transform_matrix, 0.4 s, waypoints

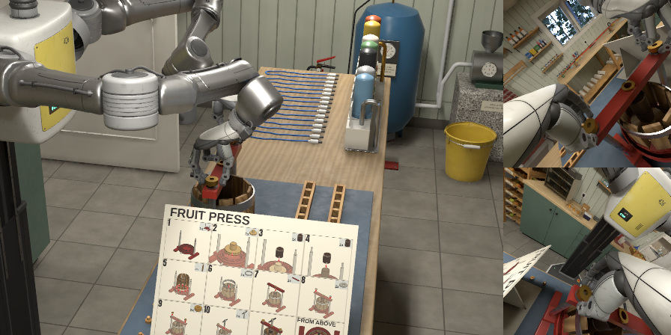R 538 -122 290, 1 1 -100, -99 14 -1, 31, tips 15 27 135, 25 74 136, 6 75 136, -11 43 71. L 537 123 290, 12 1 -99, -94 31 -11, 30, tips 15 -28 135, 26 -74 136, 7 -74 135, -11 -43 71. Base. Camera 898 -1660 1110, -15 88 -45, 98 18 2
right matrix: -0.140 -0.990 0.007 0.538 -0.990 0.140 0.012 -0.122 -0.013 -0.005 -1.000 0.290; gripper: 0.031; thumb: 0.015 0.027 0.135; index: 0.025 0.074 0.136; middle: 0.006 0.075 0.136; ring: -0.011 0.043 0.071
left matrix: -0.305 -0.945 0.122 0.537 -0.951 0.308 0.012 0.123 -0.049 -0.113 -0.992 0.290; gripper: 0.030; thumb: 0.015 -0.028 0.135; index: 0.026 -0.074 0.136; middle: 0.007 -0.074 0.135; ring: -0.011 -0.043 0.071
base: 0.000 0.000 0.000

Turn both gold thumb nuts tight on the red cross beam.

right matrix: 0.343 -0.939 -0.002 0.539 -0.939 -0.343 -0.003 -0.123 0.002 0.003 -1.000 0.290; gripper: 0.030; thumb: 0.014 0.028 0.134; ring: -0.011 0.043 0.070
left matrix: 0.173 -0.976 0.130 0.535 -0.985 -0.172 0.022 0.121 0.000 -0.132 -0.991 0.290; index: 0.026 -0.073 0.135
